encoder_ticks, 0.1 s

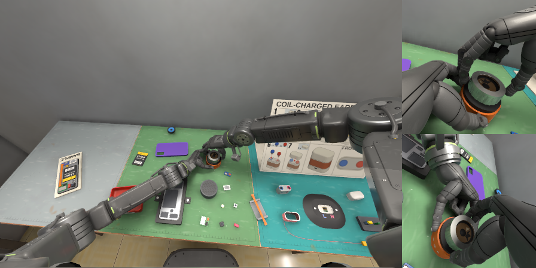R joints 86 32 -122 94 86 -20 -5, 496 -56 855, 0 -2 -100, 38 92 -2, 58, tips 12 4 104, 20 74 105, 5 74 106, -8 34 54, -18 33 48. L joints 22 26 -61 90 0 -16 106, 490 -40 823, 9 -86 -50, -100 -10 0, 56, tips 13 -6 104, 20 -76 106, 6 -73 105, -9 -36 47, -18 -35 42. Torso joints 772. Base. Camera 130 0 1437, 64 0 -77, 0 -100 0
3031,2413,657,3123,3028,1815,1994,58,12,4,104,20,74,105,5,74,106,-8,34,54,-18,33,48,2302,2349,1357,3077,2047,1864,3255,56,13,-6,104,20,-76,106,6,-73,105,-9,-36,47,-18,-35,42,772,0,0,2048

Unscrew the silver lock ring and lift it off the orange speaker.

2928,2461,788,3202,2591,1671,2510,58,13,4,104,20,75,105,5,75,106,-9,34,55,-18,33,49,2301,2348,1358,3075,2047,1864,3255,41,15,-49,92,18,-49,103,5,-52,101,-9,-36,47,-18,-35,42,773,0,0,2048
